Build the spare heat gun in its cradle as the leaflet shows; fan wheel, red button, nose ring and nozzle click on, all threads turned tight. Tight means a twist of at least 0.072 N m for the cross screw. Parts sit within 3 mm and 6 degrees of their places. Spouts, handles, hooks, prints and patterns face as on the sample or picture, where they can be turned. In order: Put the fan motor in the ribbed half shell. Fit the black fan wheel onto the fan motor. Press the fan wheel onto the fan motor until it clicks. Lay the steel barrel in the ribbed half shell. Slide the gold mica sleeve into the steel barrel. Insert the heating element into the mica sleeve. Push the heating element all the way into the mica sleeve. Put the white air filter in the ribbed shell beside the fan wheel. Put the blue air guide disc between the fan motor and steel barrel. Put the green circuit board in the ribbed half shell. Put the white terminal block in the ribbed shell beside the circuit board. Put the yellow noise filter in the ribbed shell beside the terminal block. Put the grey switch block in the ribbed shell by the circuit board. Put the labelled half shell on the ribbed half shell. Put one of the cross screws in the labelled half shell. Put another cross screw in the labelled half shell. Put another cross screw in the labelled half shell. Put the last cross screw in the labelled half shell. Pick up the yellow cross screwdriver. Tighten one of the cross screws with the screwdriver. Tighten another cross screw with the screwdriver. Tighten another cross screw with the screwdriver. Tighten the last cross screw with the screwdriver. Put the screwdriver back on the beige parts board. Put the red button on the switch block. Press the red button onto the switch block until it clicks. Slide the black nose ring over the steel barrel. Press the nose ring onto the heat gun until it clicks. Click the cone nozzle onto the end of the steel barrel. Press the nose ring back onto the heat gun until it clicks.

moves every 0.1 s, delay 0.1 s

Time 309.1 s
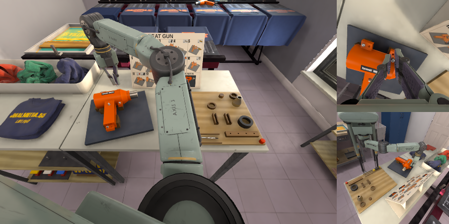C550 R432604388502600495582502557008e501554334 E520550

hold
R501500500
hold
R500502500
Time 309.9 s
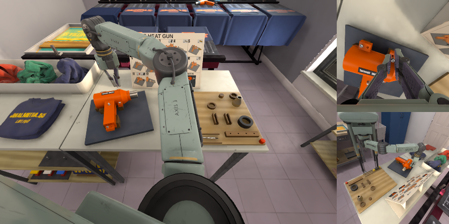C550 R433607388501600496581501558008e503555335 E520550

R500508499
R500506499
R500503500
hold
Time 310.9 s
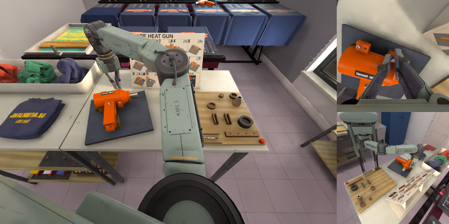C550 R433610388501600496581502558008e504556335 E520550

R500504500501501500500
R499503500
R499502500
hold
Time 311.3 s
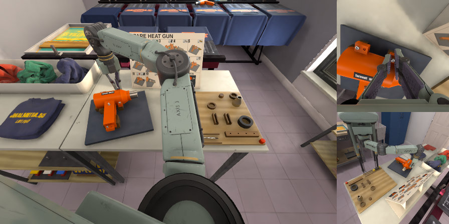C550 R433611388501600497582501557008e505556335 E520550

hold
hold
R500500500500500500505
hold
hold
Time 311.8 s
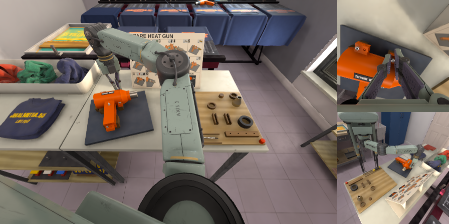C550 R433611388501600497582501557008e505557335 E520550

hold
hold
hold
R501494499
R503488498500499500500
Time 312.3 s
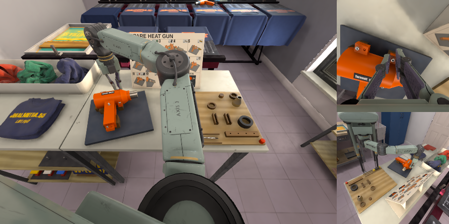C550 R433611388501600497582501557013e505557335 E520550

R509484492500497500500
R518483485500494500540
R531487475500490500540
R542493466500486500540
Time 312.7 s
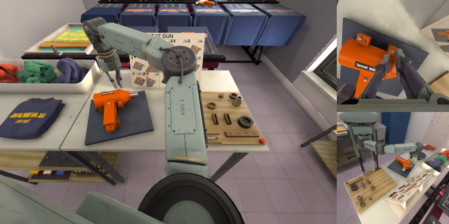C550 R437605384501600498579501561013e510553334 E520550

R549497461499484501536
R551499459499483501500
R552500458499483500500
R553500457499483500500e558504473
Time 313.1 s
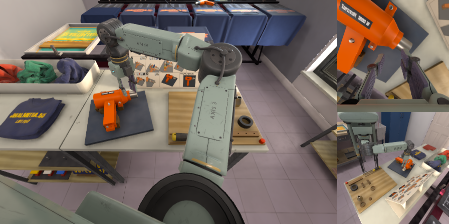C550 R457603368500600499563501578043e537549328 E520550

R552500458499483500500
R553501458499483500500
R554500457499482500500
R553500457499482500500
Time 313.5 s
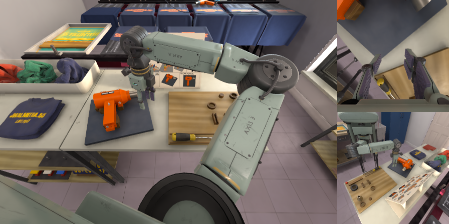C550 R480603350500600500541500591054e562551313 E520550

R551501459500483500500
R551502459500483499500
R544506465499485499500e533512450
R537512470499488500500e525506450
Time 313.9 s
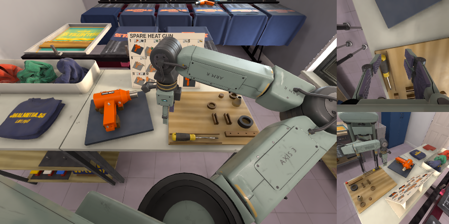C550 R499604334500600501520499598054e582557292 E520550

R527519478499491500500e518509461
R518523485499494500500
R509522493499497500500
R503521497
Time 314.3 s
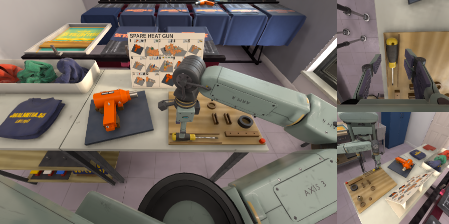C550 R514611321499600501502499600054e591562274 E520550

R500515500
R500509500
R500504500
hold
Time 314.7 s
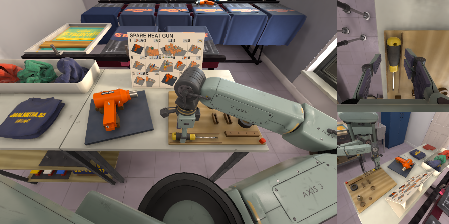C550 R515618321500600500501500600054e592565273 E520550

hold
R500506501
R501513502
R501515501
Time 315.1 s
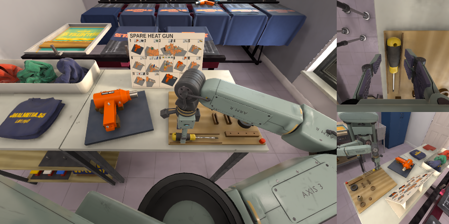C550 R515619321500600500501500600054e592566274 E520550

R500514501
R500510500
R500506500
hold
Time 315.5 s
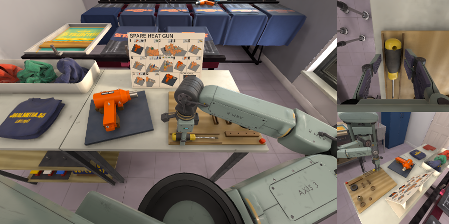C550 R515625321500600500501500600054e593569274 E520550

hold
hold
R500500500500500499476
hold
hold
